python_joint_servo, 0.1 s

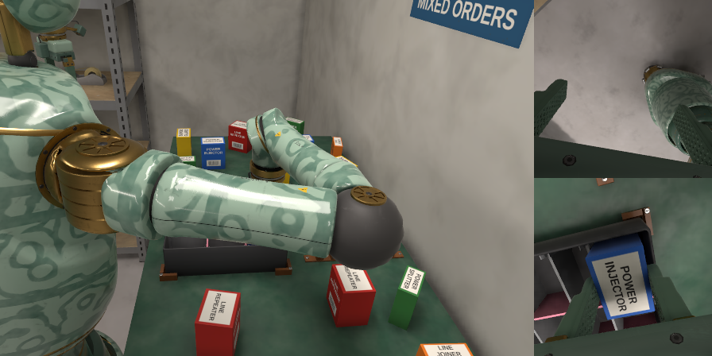R joints 101 65 -90 133 -127 108 75, 394 -257 86, 0 0 -100, -67 -74 0, 49. L joints 32 134 -23 120 152 -85 32, 339 461 232, 0 0 -100, 0 -100 0, 110. Torso joints 229. Base. Camera -82 -654 558, 67 56 -49, 66 -75 5
right.servo_j([1.755, 1.139, -1.569, 2.320, -2.211, 1.887, 1.308])
right.gripper.move(0.049)
left.servo_j([0.554, 2.340, -0.408, 2.100, 2.660, -1.490, 0.564])
left.gripper.move(0.110)
torso.move(0.229)
base.move(0.000, 0.000, 0.000)

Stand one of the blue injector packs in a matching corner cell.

right.servo_j([1.756, 1.139, -1.569, 2.321, -2.210, 1.888, 1.304])
right.gripper.move(0.044)
